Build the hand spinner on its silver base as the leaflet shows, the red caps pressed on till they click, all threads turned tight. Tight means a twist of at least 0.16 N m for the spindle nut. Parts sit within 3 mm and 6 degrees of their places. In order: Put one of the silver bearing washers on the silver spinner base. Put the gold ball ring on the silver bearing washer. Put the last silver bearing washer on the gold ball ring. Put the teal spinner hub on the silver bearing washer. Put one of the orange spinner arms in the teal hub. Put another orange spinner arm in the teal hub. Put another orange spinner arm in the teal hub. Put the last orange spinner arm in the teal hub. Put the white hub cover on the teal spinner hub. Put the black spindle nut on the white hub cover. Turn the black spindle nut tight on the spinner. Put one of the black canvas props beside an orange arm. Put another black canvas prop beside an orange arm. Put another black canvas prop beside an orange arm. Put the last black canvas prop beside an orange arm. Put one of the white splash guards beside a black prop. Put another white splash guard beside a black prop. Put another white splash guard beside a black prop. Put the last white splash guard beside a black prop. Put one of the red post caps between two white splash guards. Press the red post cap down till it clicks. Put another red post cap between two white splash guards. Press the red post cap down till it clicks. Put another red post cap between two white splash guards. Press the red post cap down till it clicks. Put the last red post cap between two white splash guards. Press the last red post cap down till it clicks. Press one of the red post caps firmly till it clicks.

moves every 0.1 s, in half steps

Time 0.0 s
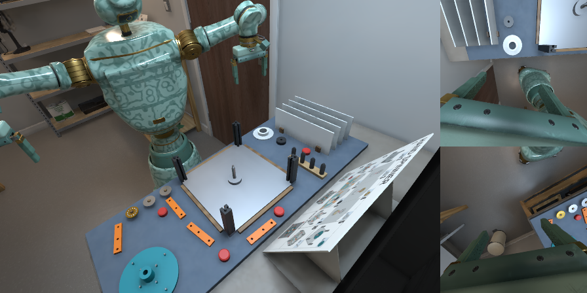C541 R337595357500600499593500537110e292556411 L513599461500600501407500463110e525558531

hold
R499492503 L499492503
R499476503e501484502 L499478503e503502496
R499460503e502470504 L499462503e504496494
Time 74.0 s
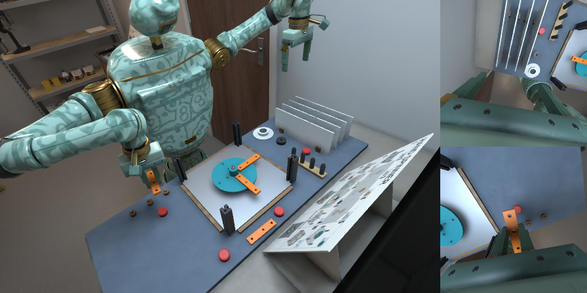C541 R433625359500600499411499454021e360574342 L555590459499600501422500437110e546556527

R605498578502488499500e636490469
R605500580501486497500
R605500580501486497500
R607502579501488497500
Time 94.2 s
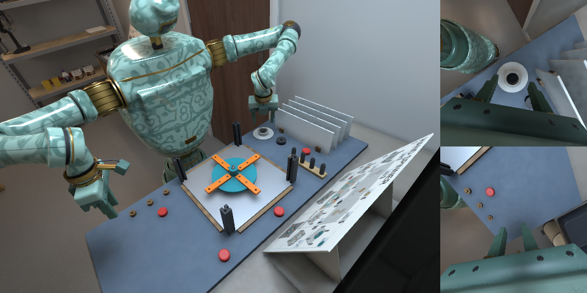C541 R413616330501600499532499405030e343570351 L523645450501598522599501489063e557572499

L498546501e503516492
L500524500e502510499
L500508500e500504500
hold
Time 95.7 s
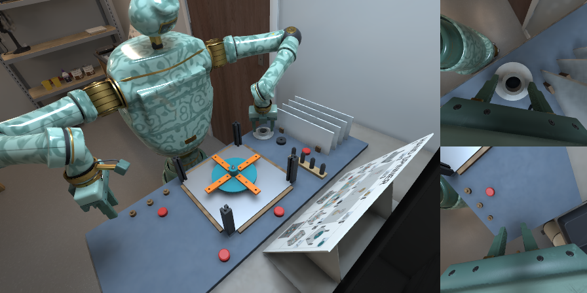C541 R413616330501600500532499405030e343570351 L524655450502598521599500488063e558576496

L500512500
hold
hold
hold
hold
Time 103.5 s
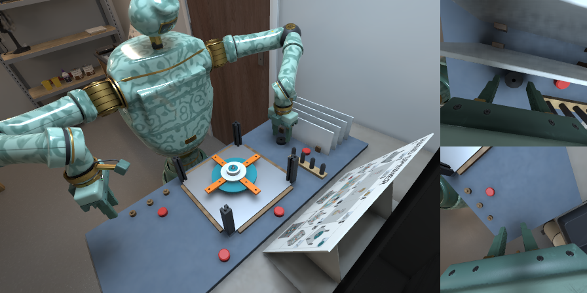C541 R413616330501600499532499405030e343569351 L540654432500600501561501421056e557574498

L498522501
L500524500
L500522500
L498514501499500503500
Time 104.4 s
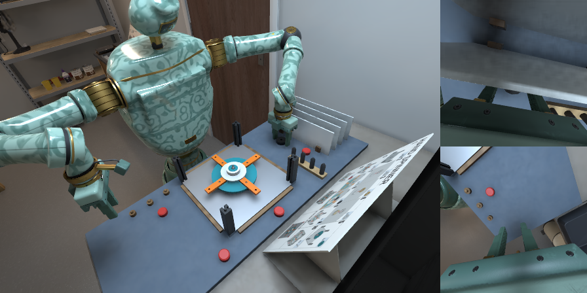C541 R413616330501600500532499405030e343569351 L540659432499600501561501421056e558576497

L498498501500500500460
L500498500500500500490
L500496500500500500490
L498486501500500500490
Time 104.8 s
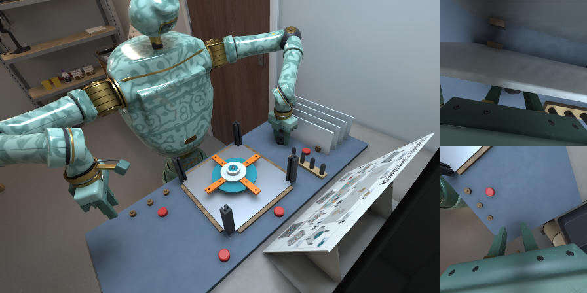C541 R413616330501600500532499405030e343569351 L540659432499600501561501421041e558576497

L494468496500496500500
L479440479500484500500
L458418460500470500500
L437410439500456500500
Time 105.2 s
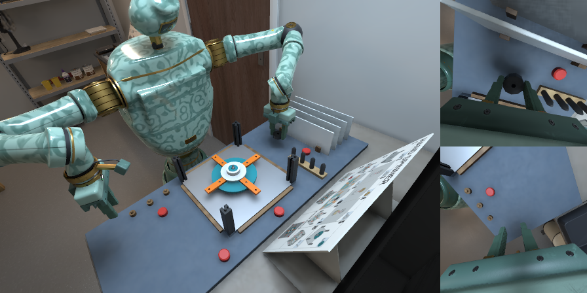C541 R413616330501600499532499405030e343569351 L534645427500600500573501431041e558572494

L421416425500444500500
L412438418500438500500
L411464417500438500500e476486387
L411484417498438501500e467498387
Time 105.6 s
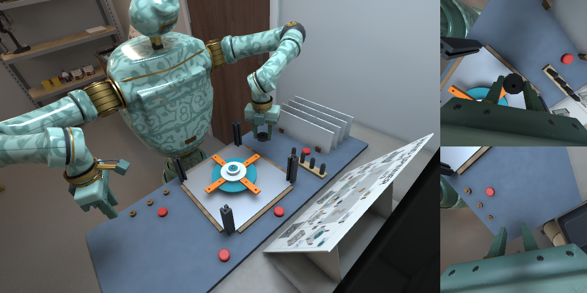C541 R413616330501600500532499405030e343569351 L516634409500600501595500469041e554566472

L412494416498436501500e460508390
L412498414498436501500e450512393
L413502418498438501500
L420502423498444501500
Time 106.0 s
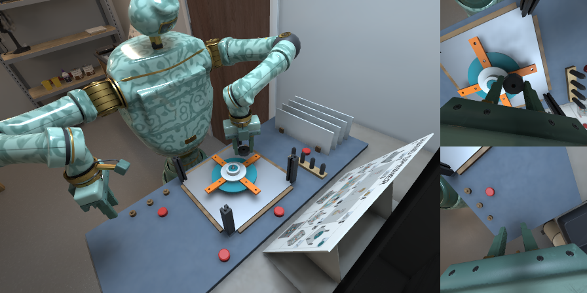C541 R413616330501600499532499405030e343569351 L498634391500600501599499514041e544568449

L433502435498450501500
L457504457498466501500
L478508477497482499500
L494510492
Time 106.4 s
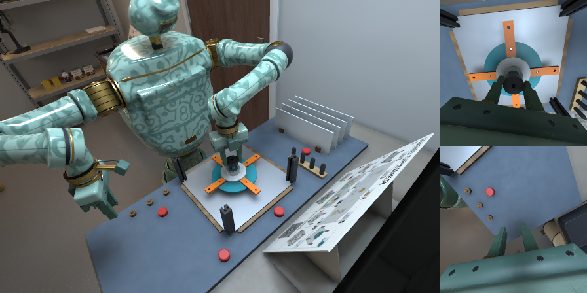C541 R413616330501600499532499405030e343569351 L489635383501600501594499535041e536571438

L499510498
L500506500498500501500
L501504502
hold
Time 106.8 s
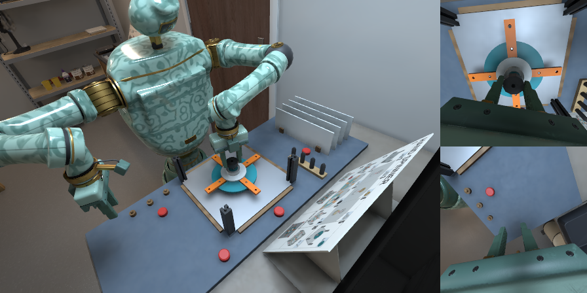C541 R413616330501600500532499405030e343569351 L489636383500600500594500535041e536572438

hold
hold
L502504499
L503510501
L501512502
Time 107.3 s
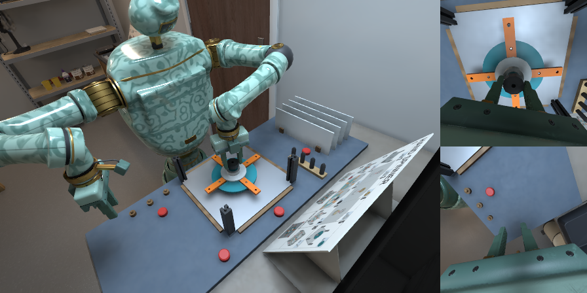C541 R413616330501600500532499405030e343569351 L490638383500600500594500535041e536573438

L501510502
L498508501
L500510500
hold
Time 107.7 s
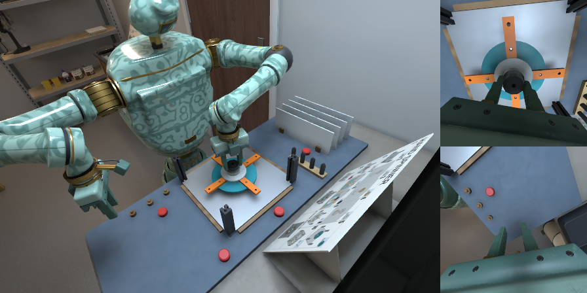C541 R413616330501600500532499405030e343569351 L490639383500600500594500535041e536574438

hold
L501502502500526500500
L501502502500554500500
L501502502499584498500
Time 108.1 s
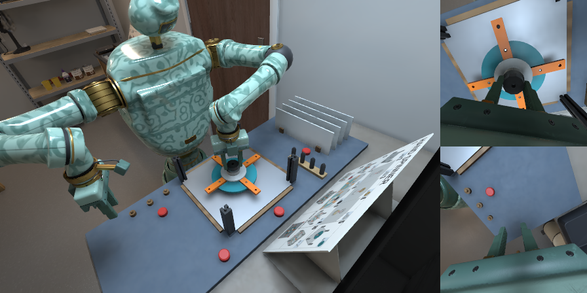C541 R413616330501600500532499405030e343569351 L490639383500600500599500510041e536573438

L501502502499606498500
L501502502500618500500
L501502502500620500500
L501502502499620498500
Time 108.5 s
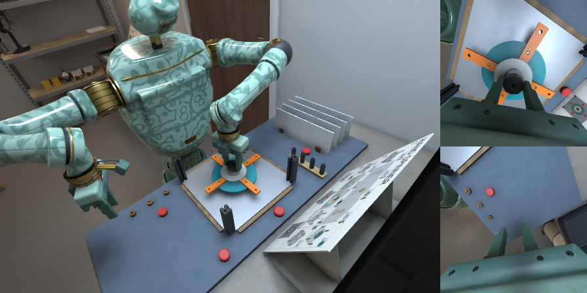C541 R413616330501600500532499405030e343569351 L490639383500600500574500433041e535569438

L500502500499620498500
L500502500499622498500
L500502500499622498500
L498502501499622498500
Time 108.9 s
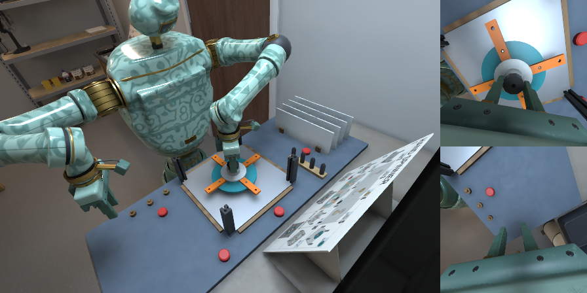C541 R413616330501600500532499405030e343569351 L490639383499600501496501400041e534565437

L498502501499620498500
L498502501499620498500
L498502501499622498500
L498502501500622500500
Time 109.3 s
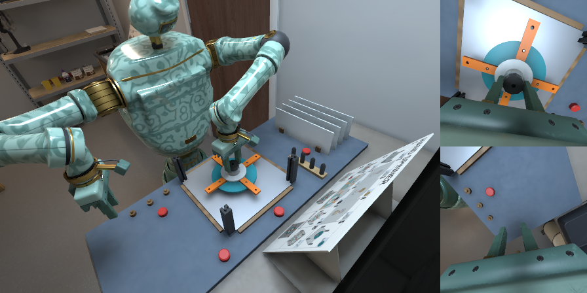C541 R413616330501600500532499405030e343569351 L490639383500600501421501439041e532562437

L498502501500618500500
L498502501500596500500
L498502501500570500500
L499502503500540500500
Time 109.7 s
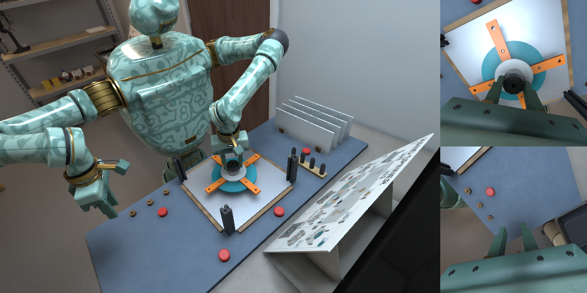C541 R413616330501600499532499405030e343569351 L490640383500600501400501496041e531560436

hold
hold
hold
L498502501500500500510
L498502501500500500507
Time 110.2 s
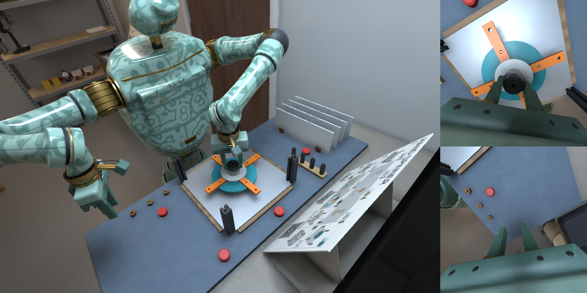C541 R413616330501600500532499405030e343569351 L490640383501600501400501499043e531560436

hold
hold
L501500502500488500500
L501500502500464500500
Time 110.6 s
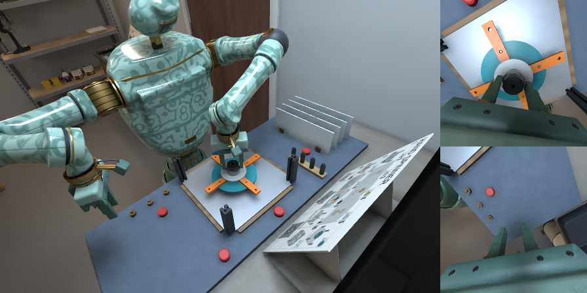C541 R413616330501600500532499405030e343569351 L490640383500600501400501496048e531560436

L501498502500434500500
L500498500500406500500
L500498500500388500500e508514503
L500500500498382501500
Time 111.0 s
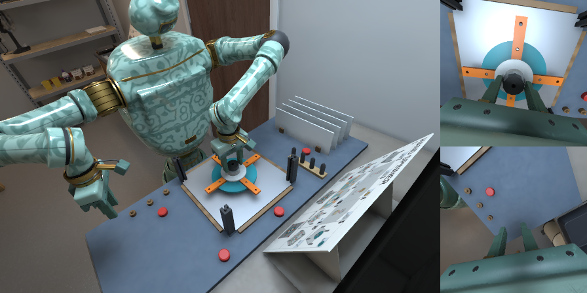C541 R413616330501600500532499405030e343569351 L490640383500600501422501438048e532562437

L499500503498380501500
L499498503500380500500
L498498501500380500500
L500500500500382500500
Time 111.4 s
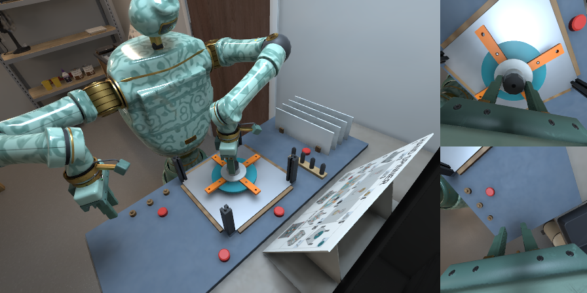C541 R413616330501600499532499405030e343569351 L490640383500600501497501400048e533565437

L501500502500382500500
L501498502498380501500
L499500503498380501500
L498500501500380500500e508528503
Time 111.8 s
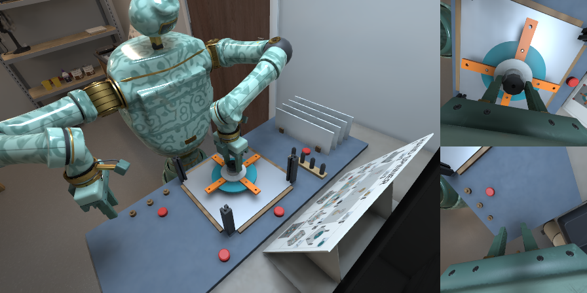C541 R413616330501600500532499405030e343569351 L490640383500600500575500433048e535568438

L500500500500382500500
L500500500500380500500
L500498500500380500500
L501498502500380500500
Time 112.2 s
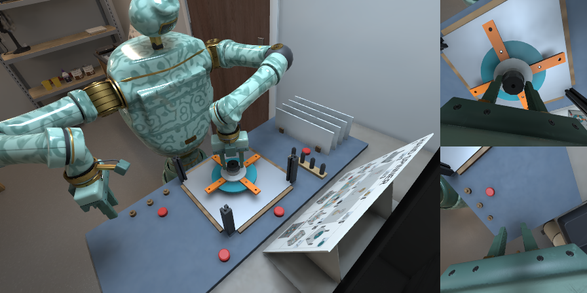C541 R413616330501600500532499405030e343569351 L490640383501600500599499514048e536573438

L501500502498382501500
L498500501498382501500
L498500501500382500500
L498498501500380500500
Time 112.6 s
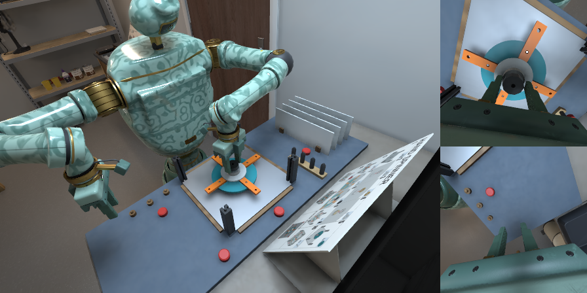C541 R413616330501600500532499405030e343569351 L490640383501600500553500585048e536578438

L500500500500380500500
L500500500500380500500
L500500500500382500500
L501500502500382500500
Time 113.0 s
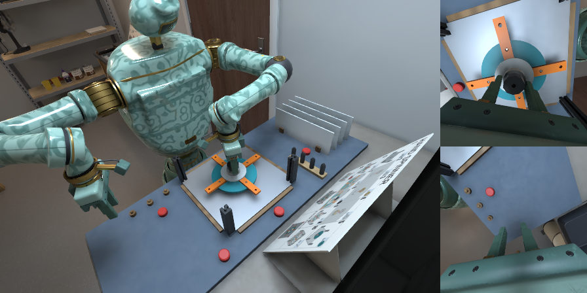C541 R413616330501600500532499405030e343569351 L490640383501600501469500595048e536584438

L501498502500394500500
L501500502500416500500
L498500501500448500500
L498500501500478500500
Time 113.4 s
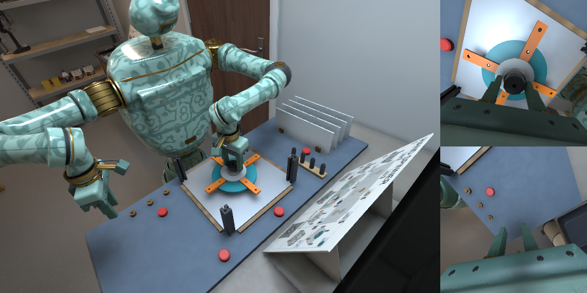C541 R413616330501600500532499405030e343569351 L490640383501600501420500560048e535588438

hold
L501498502498500501500
hold
L500500500500500500500
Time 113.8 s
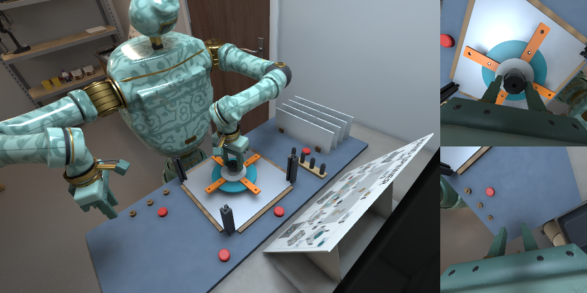C541 R413616330501600500532499405030e343569351 L490640383501600501418500558048e536588438

L498500501
hold
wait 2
L501498502
hold
